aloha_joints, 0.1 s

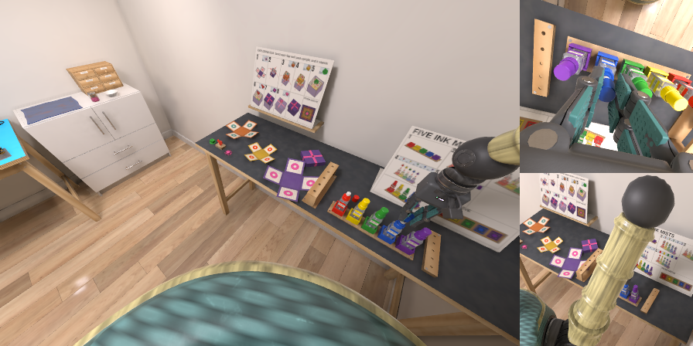R joints 167 20 -13 136 -34 -30 39, 482 -374 156, 1 0 -100, 45 89 1, 18. Torso joints 594. Camera 128 16 623, 67 14 -73, 21 -98 0
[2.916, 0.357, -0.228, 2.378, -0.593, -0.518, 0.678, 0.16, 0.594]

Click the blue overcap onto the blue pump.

[2.896, 0.355, -0.228, 2.376, -0.596, -0.500, 0.681, 0.00, 0.594]
